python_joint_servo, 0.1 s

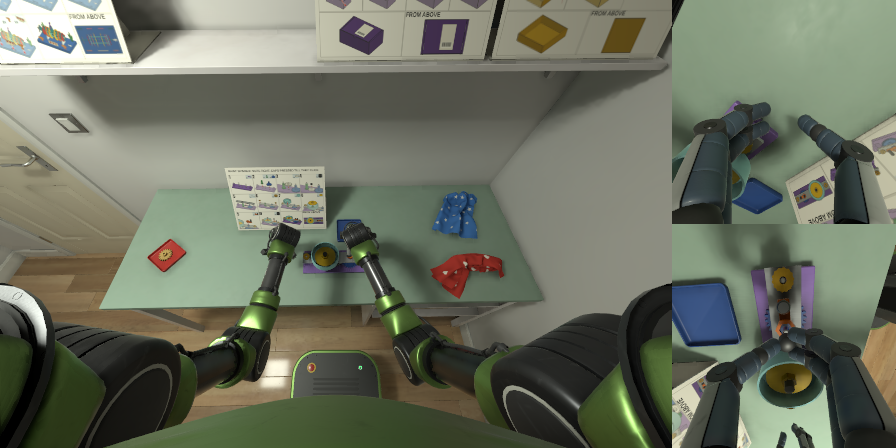R joints -22 6 86 -15 -54 -156, 541 -59 922, 0 1 -100, -100 -5 0, 7, tips 0 -12 145, 12 13 147, -12 11 146. L joints -8 5 82 -33 -63 -122, 538 207 892, -2 -1 -100, 75 66 -2, 30, tips 0 24 146, 12 -23 147, -12 -23 146. Torso joints 803. Base. Head 0 57. Camera 105 1 1795, 54 0 -84, 0 -100 0
right.servo_j([-0.385, 0.097, 1.500, -0.264, -0.937, -2.716])
right.gripper.move(0.007)
right.move_thumb(0.000, -0.012, 0.145)
right.move_index(0.012, 0.013, 0.147)
right.move_middle(-0.012, 0.011, 0.146)
left.servo_j([-0.145, 0.085, 1.431, -0.568, -1.102, -2.127])
left.gripper.move(0.030)
left.move_thumb(0.000, 0.024, 0.146)
left.move_index(0.012, -0.023, 0.147)
left.move_middle(-0.012, -0.023, 0.146)
torso.move(0.803)
base.move(0.000, 0.000, 0.000)
head.move(0.001, 1.000)

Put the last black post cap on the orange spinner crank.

right.servo_j([-0.385, 0.097, 1.498, -0.264, -0.933, -2.715])
right.gripper.move(0.000)
right.move_thumb(0.000, -0.001, 0.140)
right.move_index(0.012, 0.002, 0.143)
right.move_middle(-0.012, 0.003, 0.143)
left.servo_j([-0.108, 0.076, 1.422, -0.570, -1.058, -2.146])
left.move_thumb(0.000, 0.024, 0.145)
